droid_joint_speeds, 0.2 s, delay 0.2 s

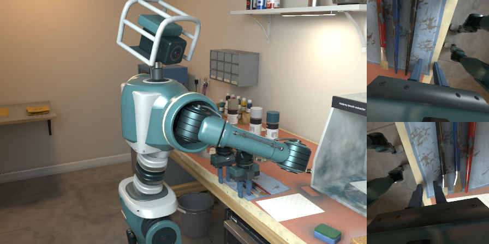R joints 70 32 -99 115 63 -80 -2, 350 -82 13, 5 0 -100, 100 -1 5, 27. L joints 65 28 -94 113 61 -85 -3, 346 60 13, 4 0 -100, -100 0 -4, 27. Torso joints 502. Base. Camera -397 -1104 668, 41 87 -28, 90 -43 -1

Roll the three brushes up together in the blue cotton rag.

[0.01, -0.01, 0.01, -0.03, 0.01, 0.00, -0.02, 0.85, 0.01, -0.02, 0.01, -0.04, 0.02, -0.01, -0.03, 0.86, 0.000, 0.000, 0.000, 0.00]
